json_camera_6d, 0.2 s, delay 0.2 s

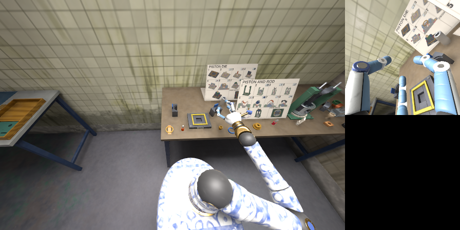R 343 -59 754, -16 -74 66, 4 66 75, 56, tips 0 -36 146, 31 18 146, -31 19 146. Base. Camera 751, 0 -63 -77
{"arm": {"position": [0.343, -0.059, 0.754], "rotation": [0.987, -0.143, 0.079, 0.036, 0.662, 0.749], "gripper": 0.056, "thumb": [0.000, -0.036, 0.146], "index": [0.031, 0.018, 0.146], "middle": [-0.031, 0.019, 0.146]}, "base": [0.000, 0.000, 0.000]}

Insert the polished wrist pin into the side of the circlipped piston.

{"arm": {"position": [0.356, -0.076, 0.785], "rotation": [0.945, -0.296, -0.141, 0.318, 0.728, 0.607], "gripper": 0.057, "thumb": [0.000, -0.036, 0.146], "index": [0.031, 0.018, 0.146], "middle": [-0.031, 0.019, 0.146]}, "base": [0.000, 0.000, 0.000]}
